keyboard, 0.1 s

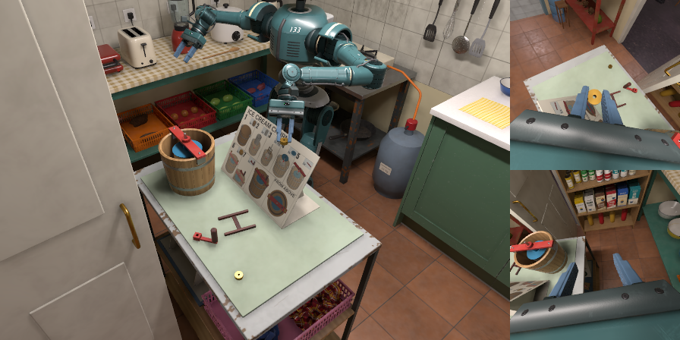R -325 633 1525, -55 64 -53, -69 1 73, 65. L 91 663 946, -9 71 -69, -99 1 14, 24. Base. Camera 1835, 0 64 77, 100 0 0

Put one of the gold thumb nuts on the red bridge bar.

L> x24 B -3 7 -1.0
